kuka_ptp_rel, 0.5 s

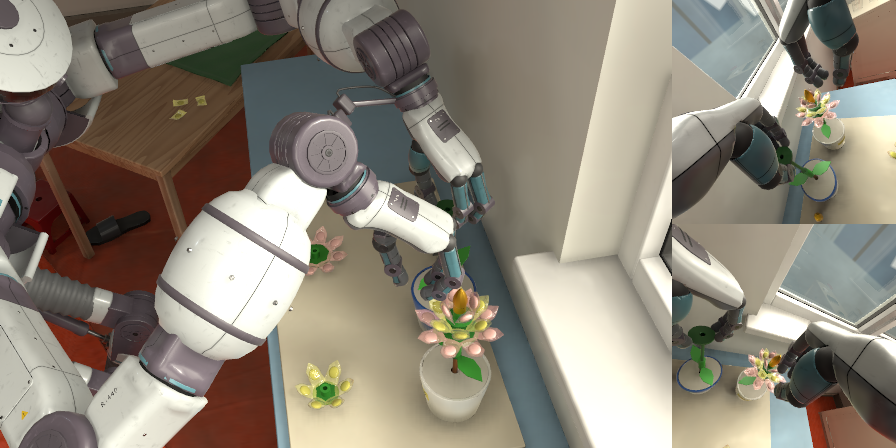R joints 127 55 -60 104 -115 101 -127, 783 -326 322, -1 0 -100, 97 -26 0, 19, tips 21 39 153, 30 77 155, 5 78 155. L joints 137 15 -79 80 83 -70 22, 835 -171 292, 3 1 -100, -70 71 -2, 34, tips 21 -30 153, 30 -82 155, 6 -85 155. Torso joints 272. Camera 745 -969 1100, -6 69 -72, 100 2 -7

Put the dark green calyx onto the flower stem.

R: GRIP(19.0)
L: PTP_REL {A1 -0.32, A2 0.01, A3 -0.09, A4 0.17, A5 -0.30, A6 0.21, A7 0.13}
L: GRIP(19.1)
